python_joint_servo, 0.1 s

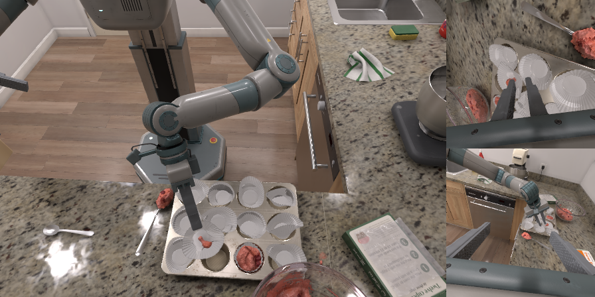R joints 61 32 -34 94 -68 83 -45, 616 -70 318, -11 89 -44, 99 14 4, 128. L joints 56 39 -59 102 -147 93 -18, 731 302 63, 51 23 -83, -76 -34 -56, 22. Torso joints 796. Camera 984 425 693, -60 -9 -80, -9 99 -5
right.servo_j([1.058, 0.565, -0.585, 1.643, -1.192, 1.457, -0.792])
right.gripper.move(0.128)
left.servo_j([0.981, 0.682, -1.023, 1.774, -2.567, 1.630, -0.312])
left.gripper.move(0.022)
torso.move(0.796)

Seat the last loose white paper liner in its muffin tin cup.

left.servo_j([0.978, 0.684, -1.024, 1.777, -2.571, 1.627, -0.310])
